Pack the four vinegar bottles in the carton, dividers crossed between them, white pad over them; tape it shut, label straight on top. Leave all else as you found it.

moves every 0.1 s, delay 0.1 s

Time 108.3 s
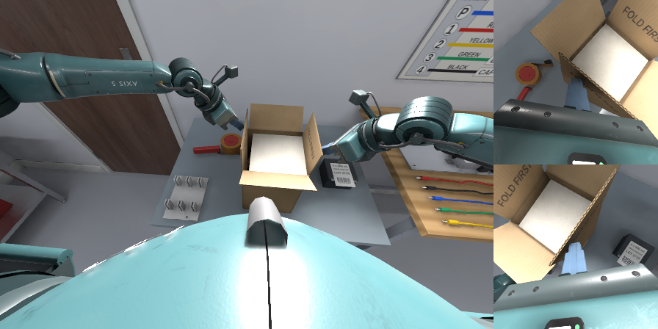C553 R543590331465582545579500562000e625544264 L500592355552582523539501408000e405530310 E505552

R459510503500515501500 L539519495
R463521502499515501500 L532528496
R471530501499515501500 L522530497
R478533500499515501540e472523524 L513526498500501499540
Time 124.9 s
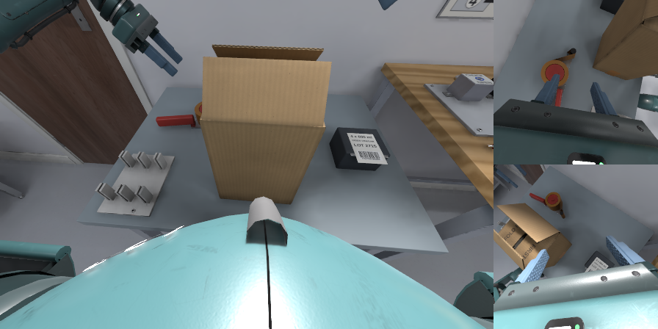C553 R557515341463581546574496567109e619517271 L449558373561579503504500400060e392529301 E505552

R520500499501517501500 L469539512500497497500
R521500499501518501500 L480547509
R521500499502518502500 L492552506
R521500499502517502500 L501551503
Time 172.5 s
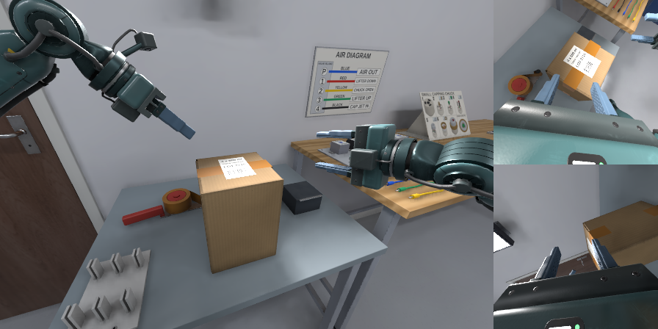C527 R538538345440521577507598479060e624554256 L465527342554574540560500420060e382530289 E511526

hold
hold
L500500500
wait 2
R500501500
hold
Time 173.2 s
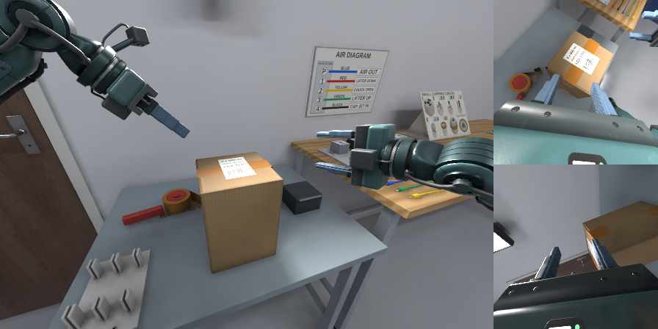C527 R538538345440521577507598479060e624554255 L464527341553574540560500420060e382530289 E511526

hold
hold
hold
hold
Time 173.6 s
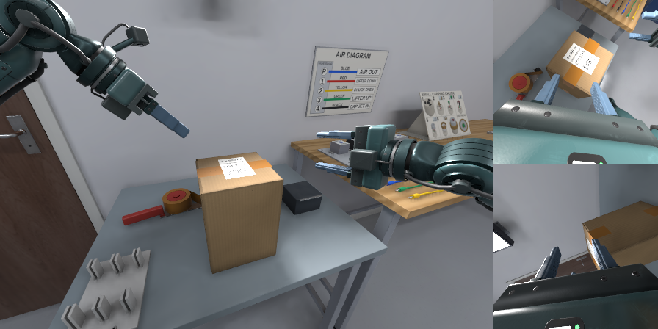C527 R538538345440521577507598479060e624554255 L464527341553574540560500420060e382530289 E511526

hold
hold
hold
hold
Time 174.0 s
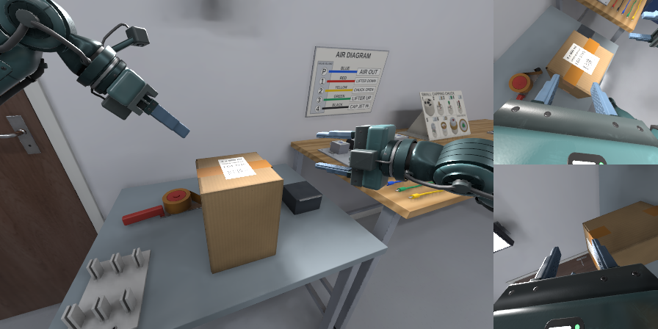C527 R538538345440521577507598479060e624554255 L464527341553574540560500420060e382530289 E511526

done
